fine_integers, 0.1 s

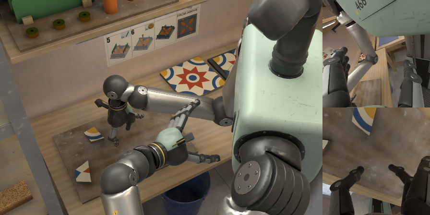R 477 -212 76, -2 -1 -100, -32 -95 2, 59, tips 0 -39 145, 23 102 130, 0 37 147, -23 100 131. L 203 -26 371, -63 -74 -25, -53 64 -56, 126, tips 0 76 145, 23 -74 147, 0 -74 147, -23 -74 147. Camera 207 641 1190, 10 -66 -74, -99 -16 0
47651,-21229,7573,30874,-5058,-237,5886,0,-3908,14468,2303,10160,13014,0,3748,14696,-2303,10016,13137,20348,-2589,37068,2465,-19374,10191,12610,0,7575,14486,2303,-7409,14653,0,-7409,14653,-2303,-7409,14653

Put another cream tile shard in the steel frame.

51476,-16460,7491,29952,-9187,-149,5989,0,-3955,14468,2303,10246,12915,0,3781,14700,-2303,10320,12837,20346,-2587,37068,2449,-19367,10195,12610,0,7576,14485,2303,-7410,14652,0,-7410,14652,-2303,-7410,14652
